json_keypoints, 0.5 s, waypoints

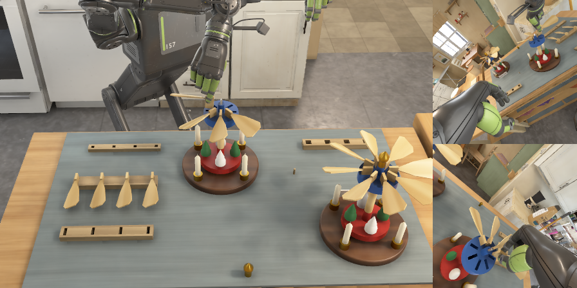R 472 -144 249, -6 -18 -98, 74 -67 7, 0, tips 15 39 124, 16 55 125, 7 45 63, -10 42 56, -22 42 51. L 360 269 310, 0 0 -100, -87 49 0, 32, tips 15 -23 124, 24 -71 125, 6 -70 126, -10 -40 66, -21 -39 60. Base. Camera 1348 -704 1008, -63 42 -66, 55 83 0
{"right": {"points": [480.2, -122.4, 366.9, 465.0, -137.1, 248.3, 479.8, -150.5, 249.8], "thumb": [15.1, 39.2, 124.1], "index": [16.2, 54.8, 125.3], "middle": [6.6, 44.8, 63.4], "ring": [-9.9, 42.4, 55.8], "little": [-21.9, 42.1, 50.7]}, "left": {"points": [359.5, 269.5, 429.7, 336.9, 281.9, 309.6, 382.6, 255.9, 309.8], "thumb": [15.1, -22.9, 124.3], "index": [23.6, -70.5, 125.2], "middle": [6.2, -70.4, 125.8], "ring": [-9.9, -39.9, 66.1], "little": [-21.1, -39.3, 59.7]}, "base": [0.0, 0.0, 0.000]}

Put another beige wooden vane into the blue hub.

{"right": {"points": [476.7, -128.1, 364.1, 463.3, -137.6, 244.8, 478.6, -150.5, 245.8], "thumb": [17.0, 53.4, 118.9], "index": [18.5, 41.8, 119.6], "middle": [6.6, 44.2, 63.8], "ring": [-10.1, 42.6, 55.7], "little": [-21.3, 41.7, 51.0]}, "left": {"points": [359.3, 269.3, 429.8, 336.8, 281.7, 309.7, 382.5, 255.8, 309.9], "thumb": [15.3, -23.0, 124.3], "index": [24.1, -71.0, 125.2], "middle": [5.8, -71.2, 125.8], "ring": [-9.9, -39.8, 66.0], "little": [-21.7, -39.4, 59.3]}, "base": [0.1, 0.1, 0.000]}
